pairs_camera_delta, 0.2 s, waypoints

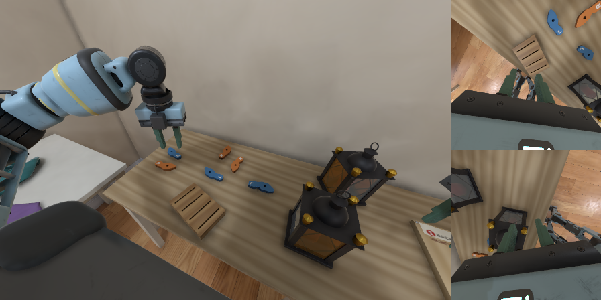R 409 151 280, 0 76 65, 0 65 -76, 39. L -164 -19 456, 0 77 64, 100 -3 4, 38. Base. Head 23 40. Camera 593, 0 -76 -65

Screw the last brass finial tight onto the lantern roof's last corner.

R: position x=+15 y=-8 z=-13 rotation rx=-0.5 ry=-6.1 rz=-5.2 grip=+39 | L: position x=-1 y=+1 z=+1 rotation rx=-0.1 ry=+0.0 rz=+0.0 | base forward=+0 left=+0 turn_left=+0.0 | head pan=-0.4 tilt=-0.4
